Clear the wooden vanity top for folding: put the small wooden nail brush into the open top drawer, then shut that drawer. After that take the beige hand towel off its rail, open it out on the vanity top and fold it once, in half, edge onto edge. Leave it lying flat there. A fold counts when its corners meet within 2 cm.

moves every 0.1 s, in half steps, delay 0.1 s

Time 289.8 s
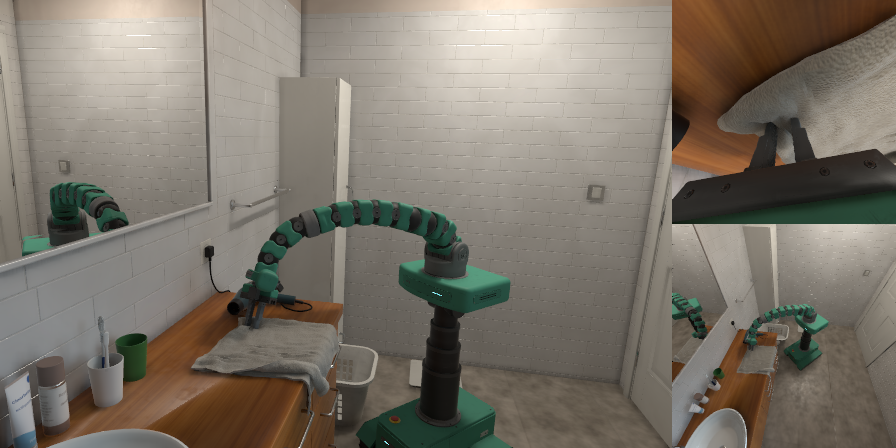C510 R438647576482590460592500460012e500563623

R500500500500500500494
R500500500500500500494
hold
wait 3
R500492506
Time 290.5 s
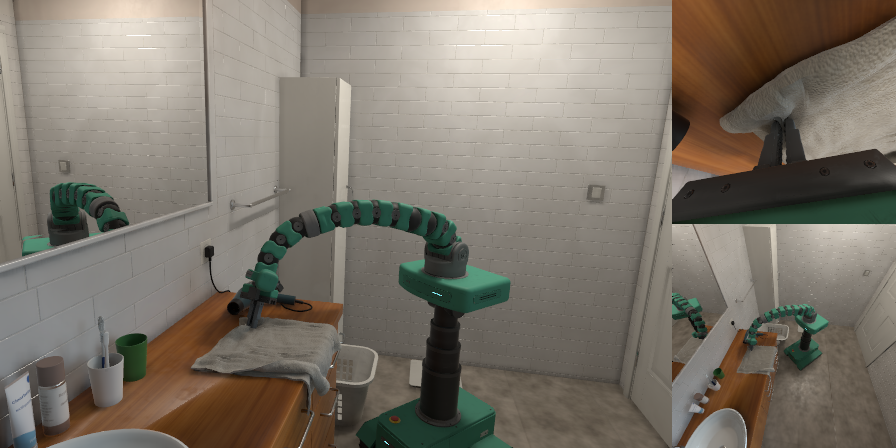C510 R438647576482590460592500460007e500563623

R501486510
R501484514
R501482512
R501480512
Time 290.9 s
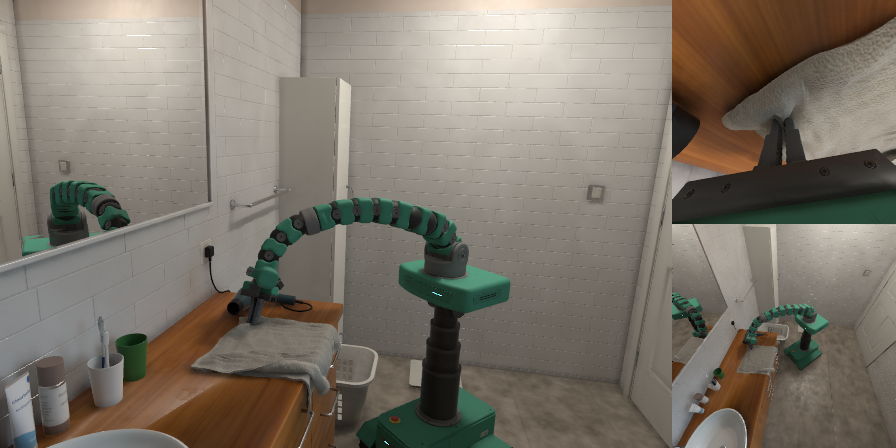C510 R438644578482590460592500460007e500560625

R501480510
R500486508
hold
hold
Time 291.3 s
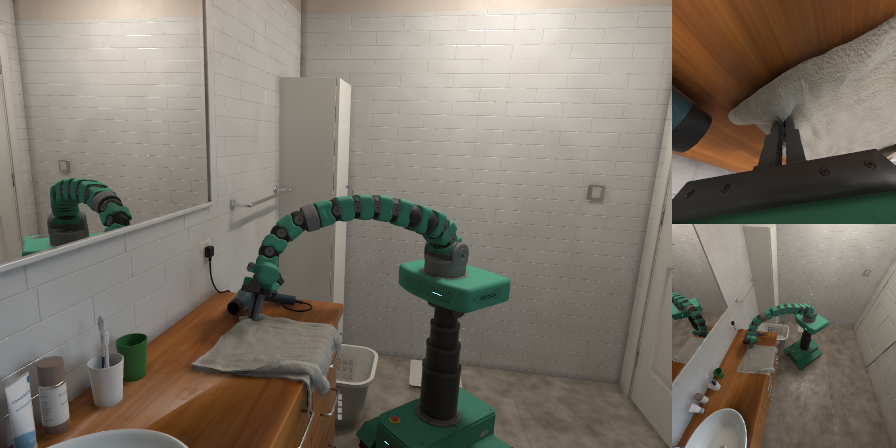C510 R438642580482590460592500460007e501558626

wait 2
R498498504
R496500508500500500533
R496500508
hold
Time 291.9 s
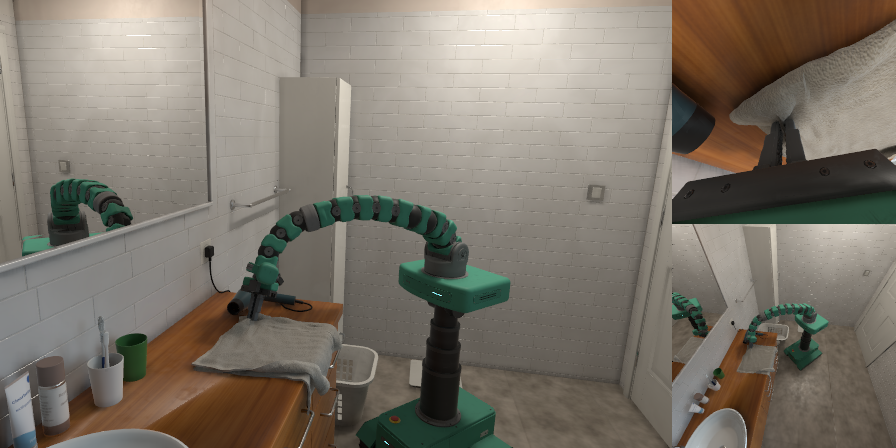C510 R437643581483590460592500460007e500559627

hold
R502498500
hold
hold
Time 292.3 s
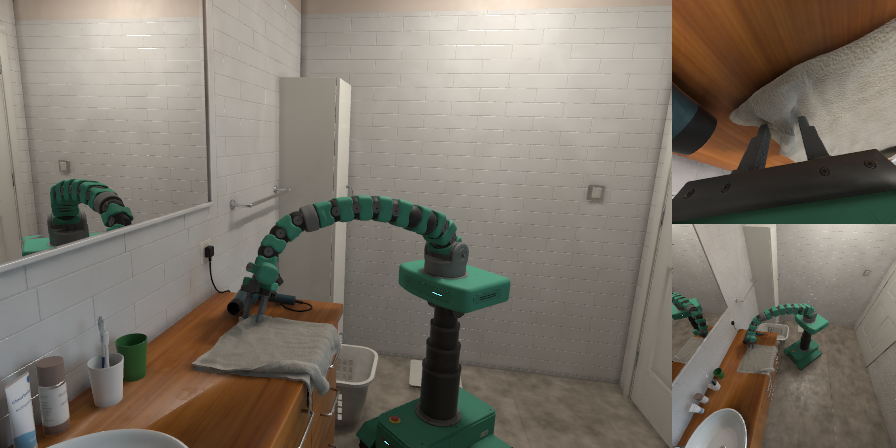C510 R437643581483590460592500460040e500559627

hold
hold
R504476498
R506456496500504500500
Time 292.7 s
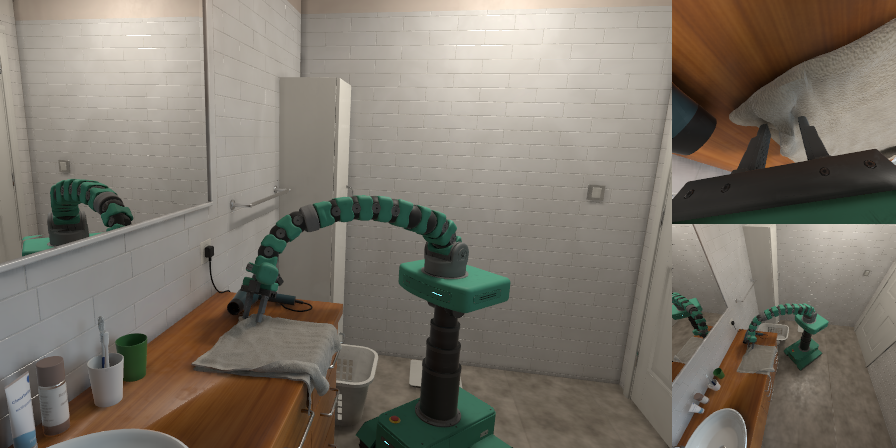C510 R437642581483590460592500460040e500559627

R508442496500506500500
R510442493500506500540
R515446485500512500540
R521456477500518500540
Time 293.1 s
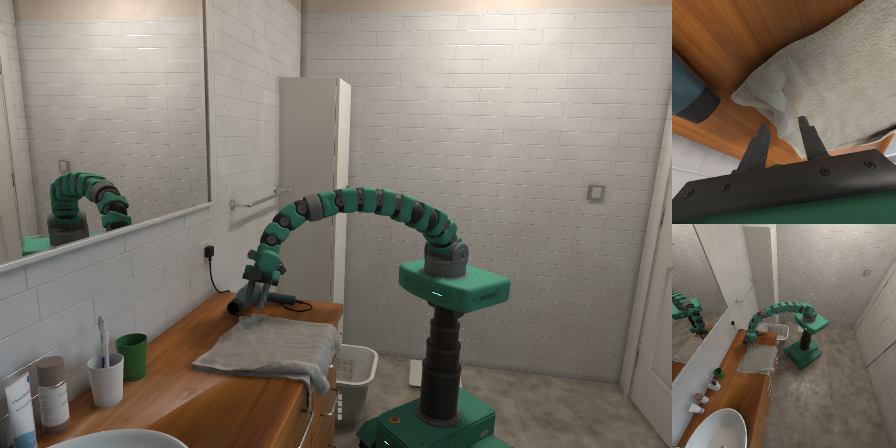C510 R439631579480590461590500456051e503551627

R524468469500522498534
R524482465500526498500
R522488463500526500500
R524488465498526502500
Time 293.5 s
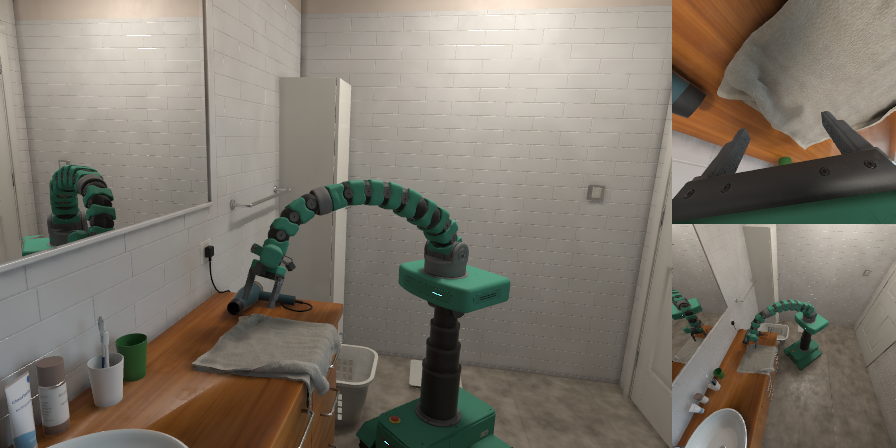C510 R445625571474590466579500439100e510542620

R526488467498526500500
R526486463500526500500
R524486465500526500500
R526488467500524500500
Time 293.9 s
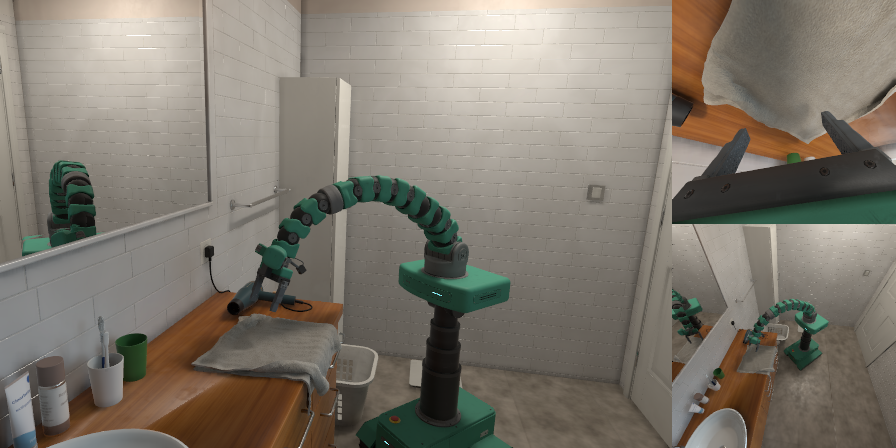C510 R450623563467590472565500424100e517539612

R521492475500520500500
R515494479500514500500
R509496489500508500500
hold
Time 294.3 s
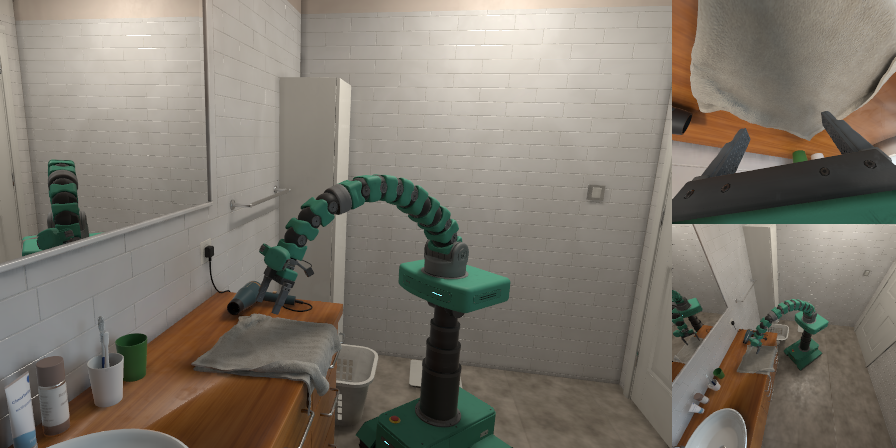C510 R453622559464590476556500417100e521538607

hold
hold
R498508494498504504500
R493522488496510508500
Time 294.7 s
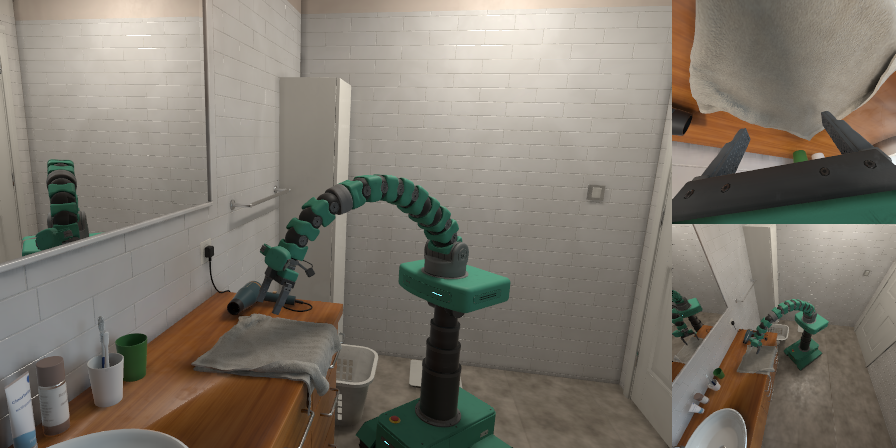C510 R453623558462590476554501416100e521538606

R489532483495514510500
R489538481493518512500
R489540477493518514500
R489538477493518516500
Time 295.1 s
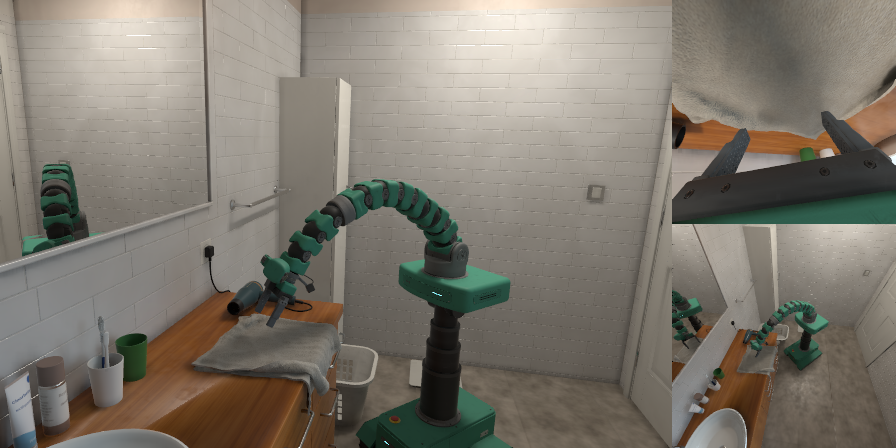C510 R450632554452585478543501410100e522546600

R489536477491518517500
R491536478493518514500
R491530482495514512500
R495518486494510508500
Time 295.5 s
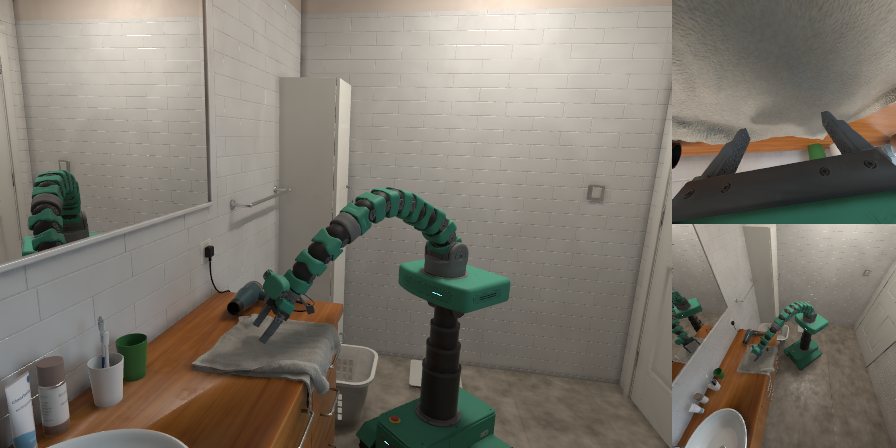C510 R447641550441578482531501405100e525556594

R498506494
R500500498498500502500
hold
hold
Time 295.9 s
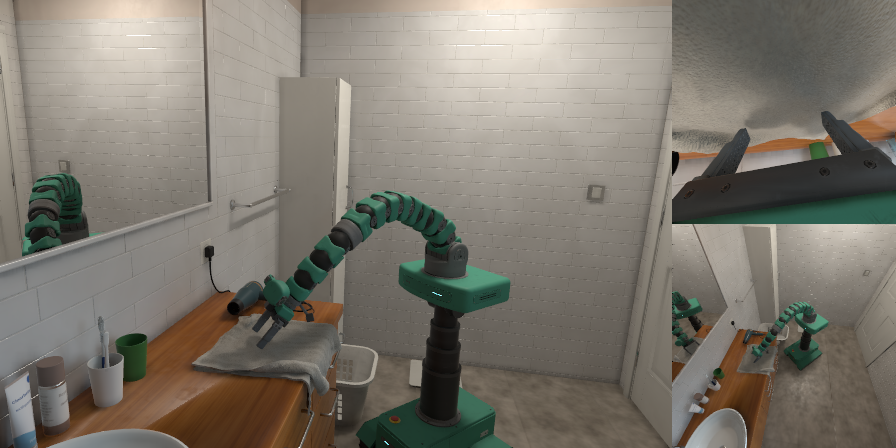C510 R447642549439577481529500404100e525558594

hold
R502502502
R502506502
R500508500
R500508500
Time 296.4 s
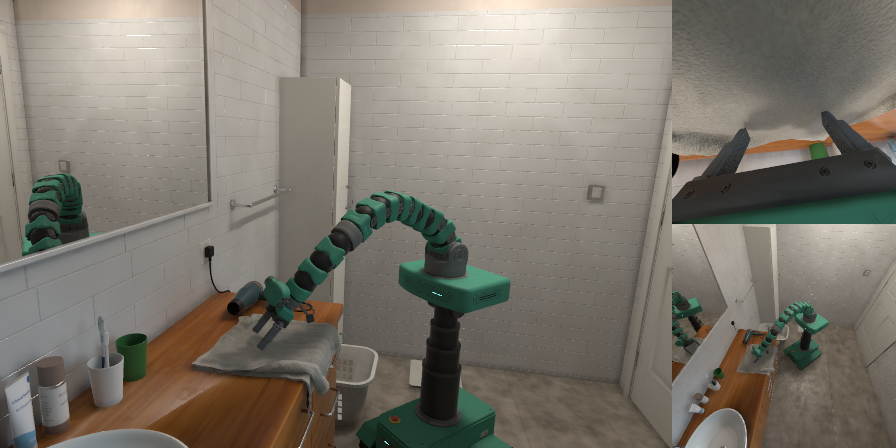C510 R447643549439577481529500404100e525559594

R502508502
R502508502
R502508500
R502510500
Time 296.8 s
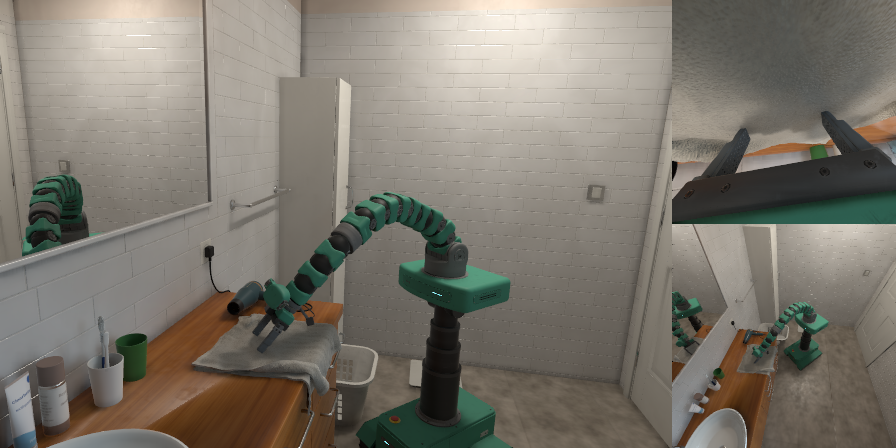C510 R447645549439577481529500404100e524561594

R502510502
R500496500
R500496502
hold
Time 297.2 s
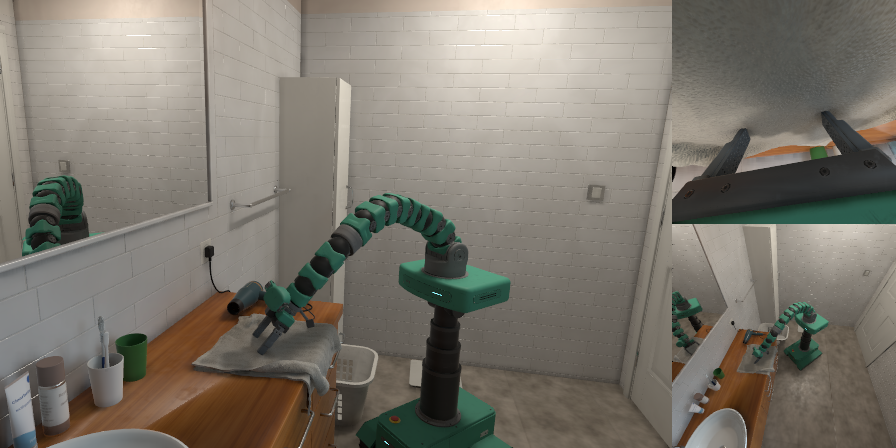C510 R447646549439577481529500404100e524561593

hold
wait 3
R496498494
R489500483500502502500
R483502477
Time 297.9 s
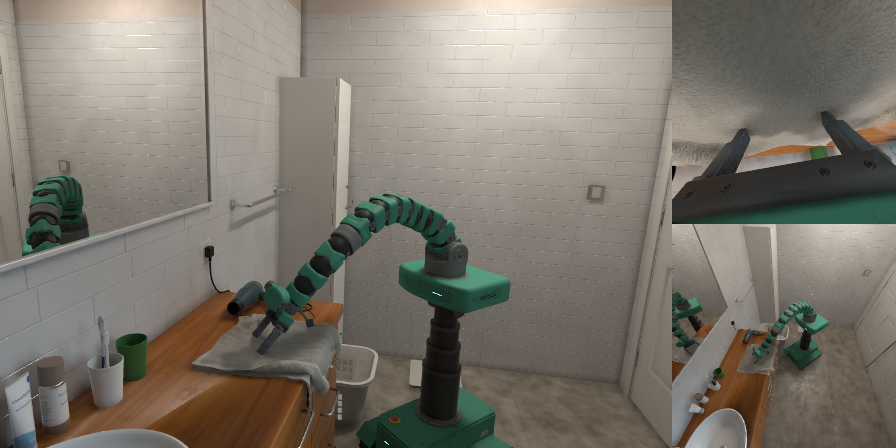C510 R447646548439577481529500404100e524562593

R479498475498500504500
R473498479
R471500488498502502500
R469498490
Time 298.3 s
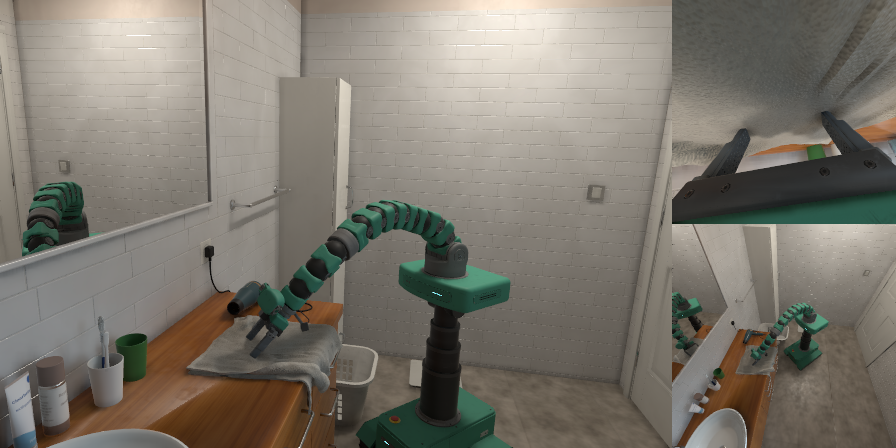C510 R442646543437576482529501404100e521567592

R468498492498502502500
R468498492498502504500
R469500492
R480500495500502502500
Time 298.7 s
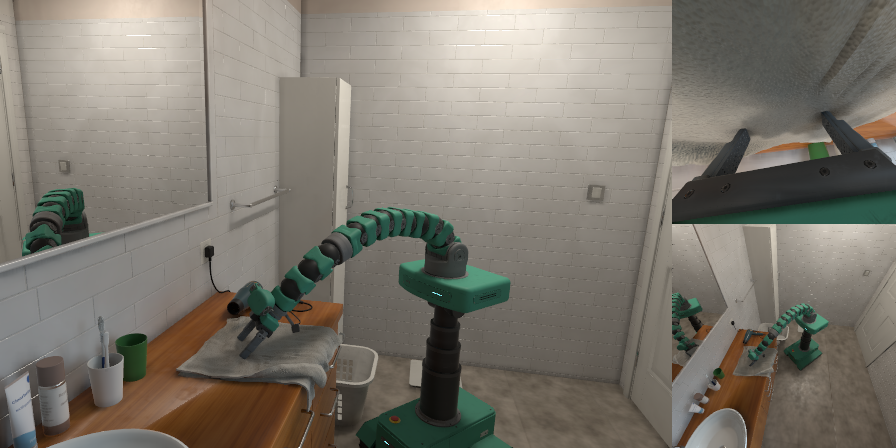C510 R435647541436575482527500404100e516575591

R488498499
hold
hold
hold
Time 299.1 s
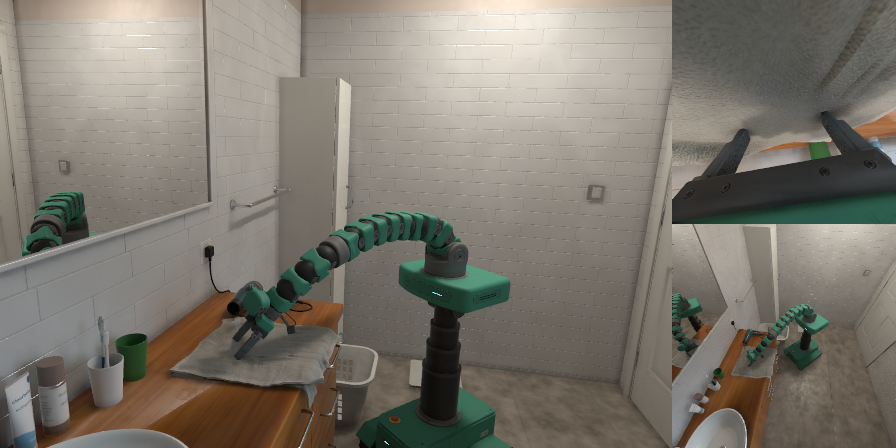C510 R433646541436574483526500403100e516576591

hold
hold
hold
hold
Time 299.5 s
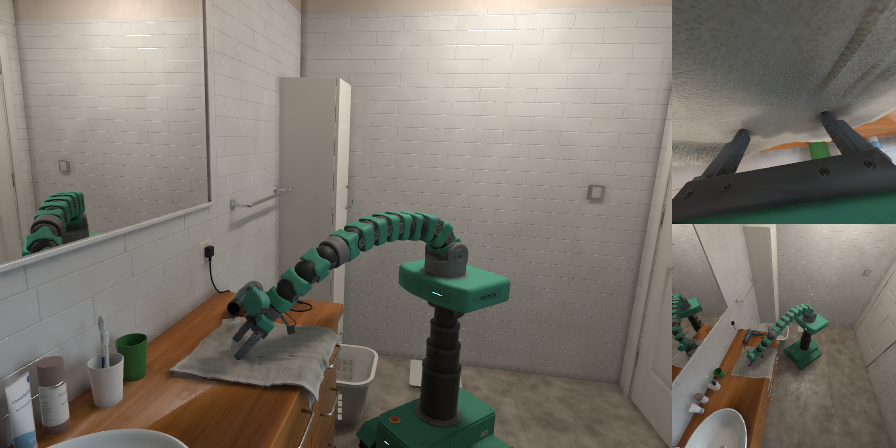C510 R433646541435574483526500403100e516576591

hold
hold
hold
hold
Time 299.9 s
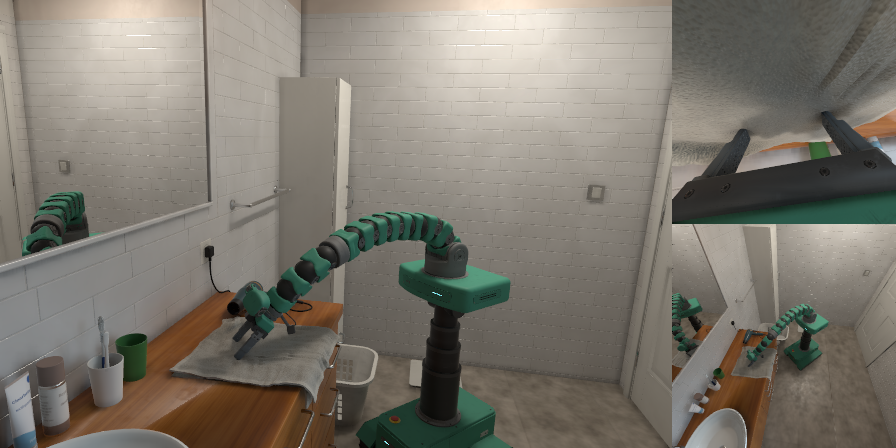C510 R433646541435574483526500403100e516576591

hold
hold
R490500503500500502500
R478500503
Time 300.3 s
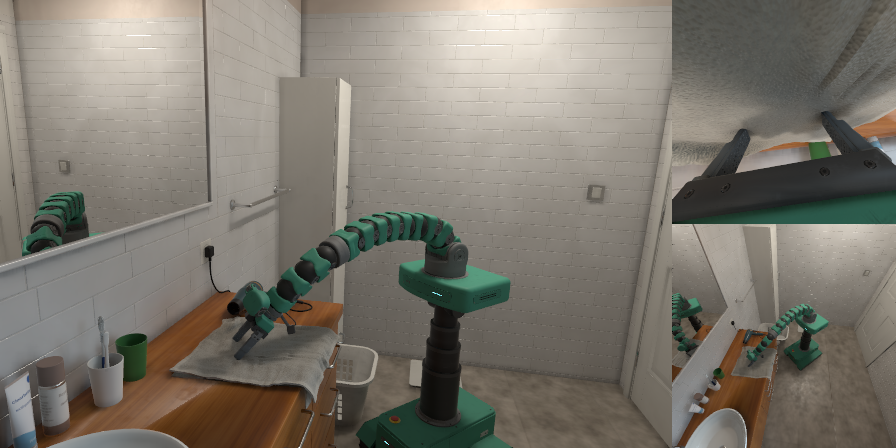C510 R433646541435574483526500403100e516576591

R472502504498500502500
R472500504498502504500
R470500504498502504500
R472500504498500504500
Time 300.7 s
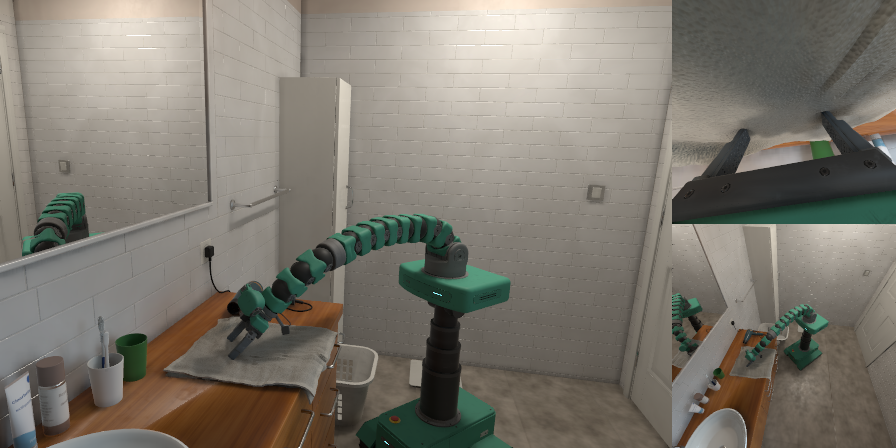C510 R428646541434573483526500403100e513582592

R472498504498500504500
R474498501498500504500
R482500501
hold
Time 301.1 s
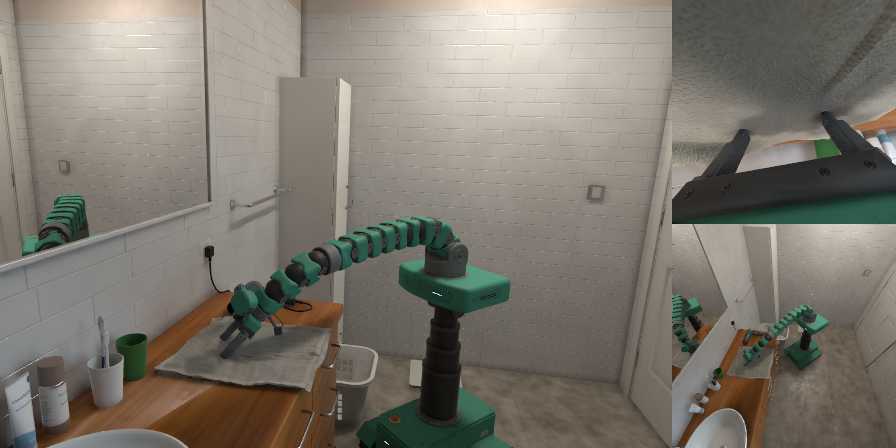C510 R422646541432571482526500403100e511587593

R496500500500500502500
hold
hold
R502476502500500498500
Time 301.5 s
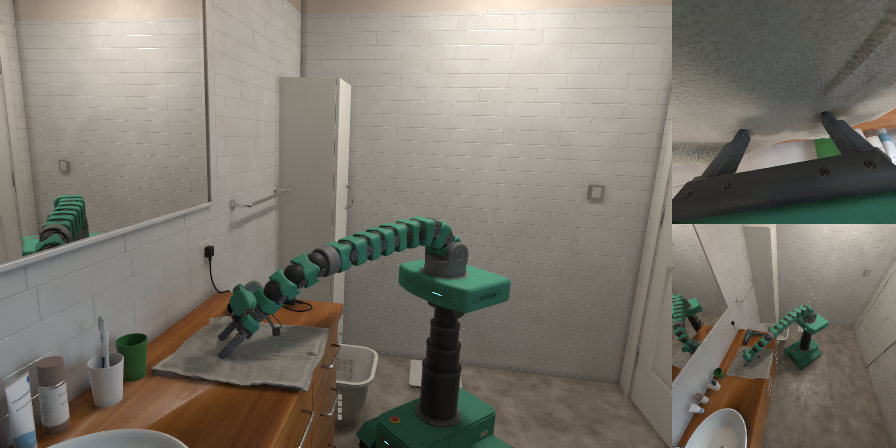C510 R422646541431571482526500403100e511588593

R504456508500500498490
R508450528500500498490e501436526
R513464547500500496460e498426538
R514484567e501428546
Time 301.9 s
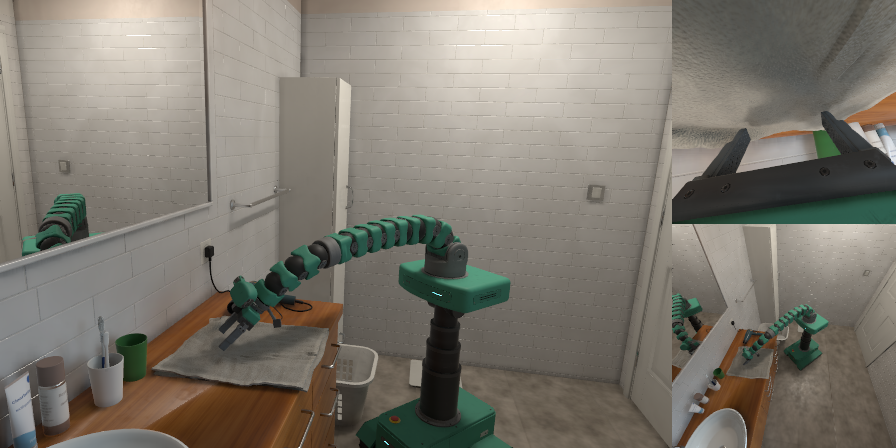C510 R423640544432571482525500403090e511579595

R514496575
R502510568500500498500
R494520544
R481524527
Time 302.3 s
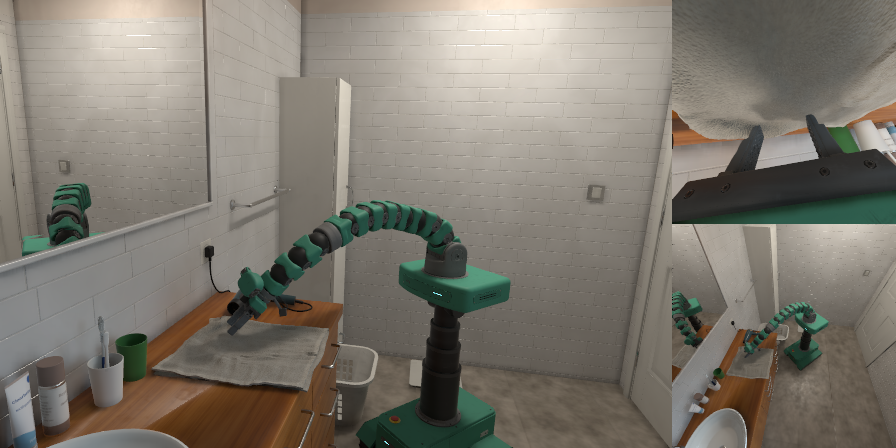C510 R425639559433572482526500403060e511566604

R477524517500500502500
R473514512500500504500
R470502508500500504500
R468498506498500504500
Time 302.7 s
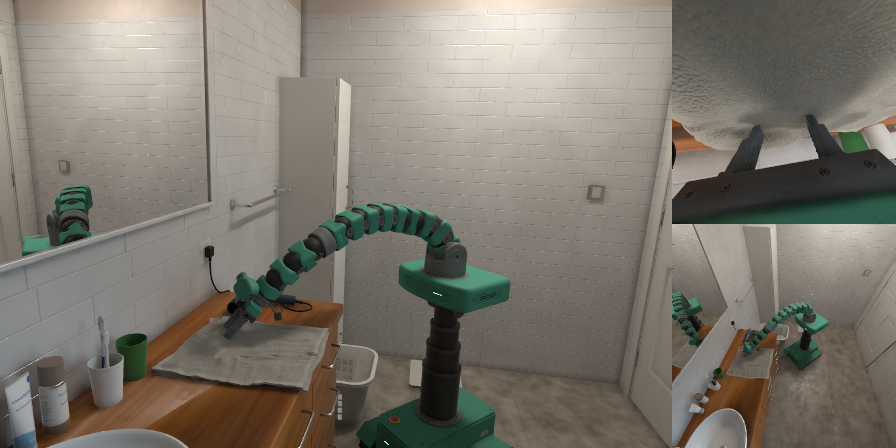C510 R420645563432572482526500403060e507571607

R470498506498500504500
R472496504498500504500
R470494502498500504500
R470496504498500504500
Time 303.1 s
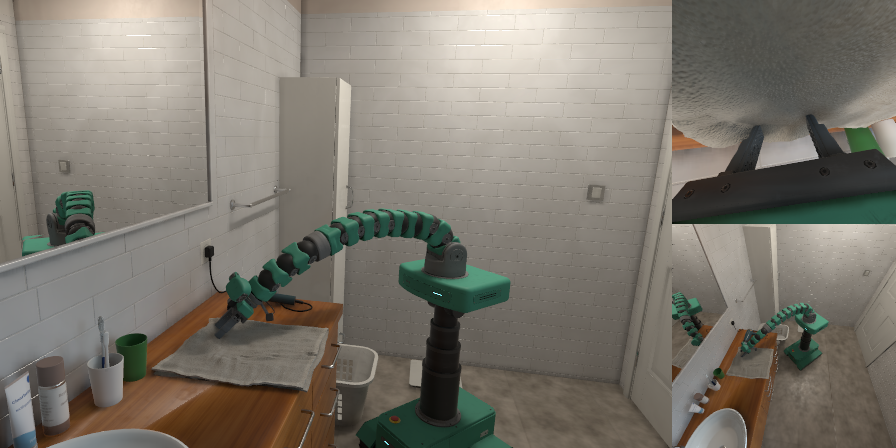C510 R413645564431570482526500403060e504577609

R470498504500500506500
R468492504498500506500
R470496506498500504500
R470496506498500504500
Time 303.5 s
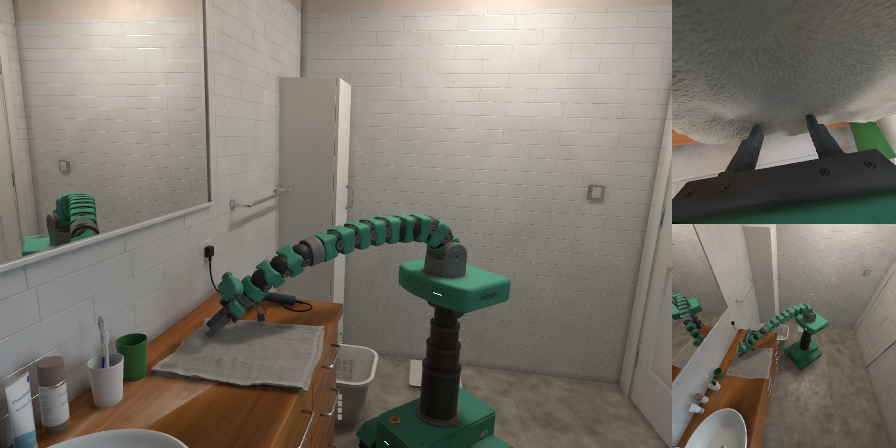C510 R406645564429568481526500403060e500584610

R474490501500500506500
R484472501500500504500
R496456500
R502442500
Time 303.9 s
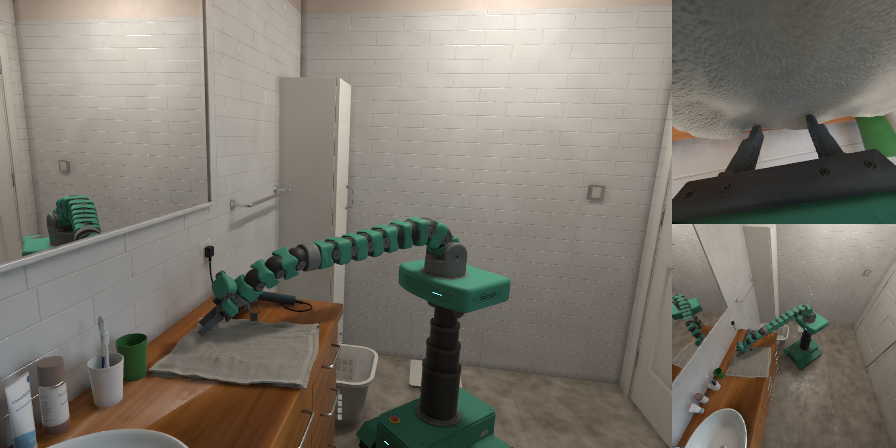C510 R400641564427566481526500403060e498589610

R504444496
R512448493500498498500
R523448489500496496500
R543446480502494494500
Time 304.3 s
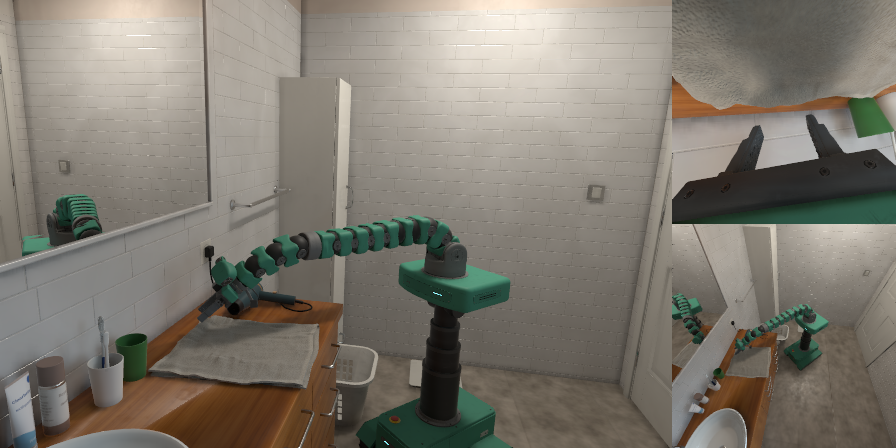C510 R401631564428566480526500403060e499582610

R562452471504490492500
R568452466503488490500
R568454470503490488500
R557460473503490490500
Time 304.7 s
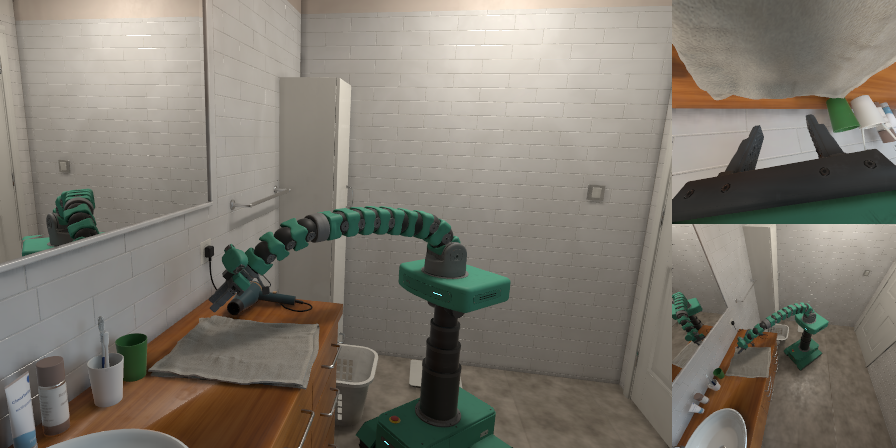C510 R415620557433571477533500406060e507561608

R543472482502492492500
R523484489
hold
hold
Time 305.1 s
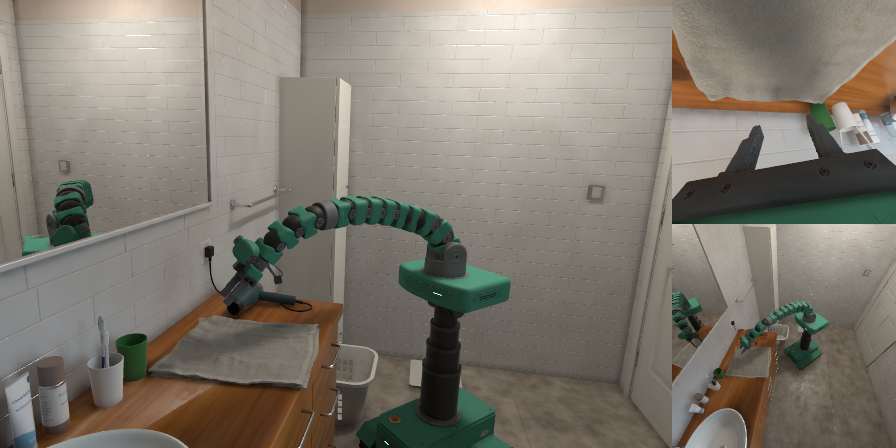C510 R422615554437574475537500407060e510556608

hold
R522490507502498498540
R547484515504496494540
R567476522504494492540e543436514
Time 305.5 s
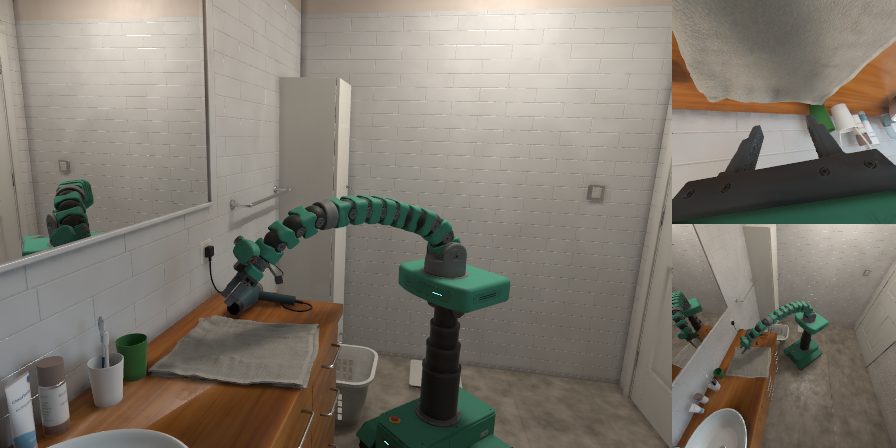C510 R426615555439575475538500408062e513550608

R576476528504494492533
R586476533505494490500
R594474535507494488500
R596474535507494488500
